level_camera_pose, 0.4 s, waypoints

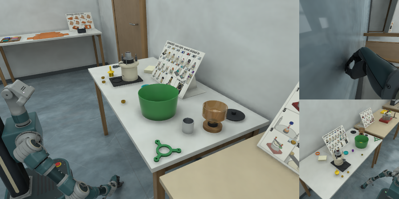R -281 1320 1051, 55 71 44, -64 1 77, 2, tips 15 36 123, 16 61 124, 7 44 63, -10 42 56, -22 41 51. Base. Camera 1333, -2 48 88, 100 4 0
R430830513555571544436501577002t500500500i500500500m500500500r500500500l500500500 B500500500

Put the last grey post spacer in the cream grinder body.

R430829513555571544437501577000t502512496i502486495
